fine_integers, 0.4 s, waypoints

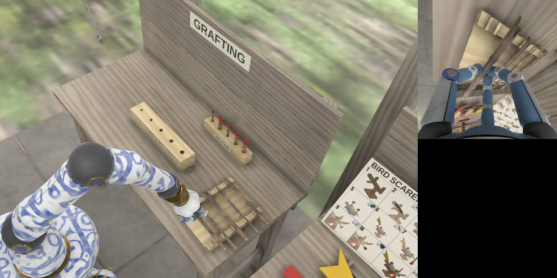R 540 -115 845, 38 -11 -92, 92 3 38, 7, tips 0 -19 147, 7 4 146, -6 4 146. Base. Camera 149 -638 2067, 39 49 -78, 82 -58 4
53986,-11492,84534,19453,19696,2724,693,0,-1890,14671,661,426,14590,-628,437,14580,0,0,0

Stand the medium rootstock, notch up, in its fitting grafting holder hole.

57259,-2517,89492,22074,16044,7102,0,0,-1013,14303,132,-231,14189,-227,-264,14180,-4,0,0
